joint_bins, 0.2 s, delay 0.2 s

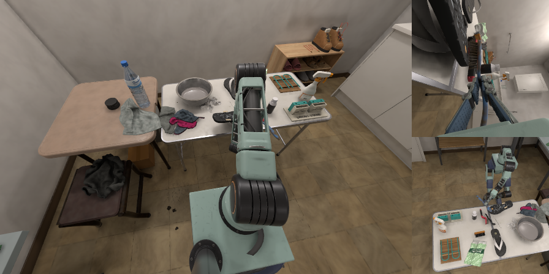R joints 13 72 -5 124 31 -91 95, 495 -290 64, 67 -72 -18, 21 -5 98, 9. Torso joints 306. Base. Camera -9 123 730, 55 -9 -83, -16 -99 0

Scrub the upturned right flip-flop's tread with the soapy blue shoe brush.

112 124 148 141 158 114 127 0 128 128 128 128
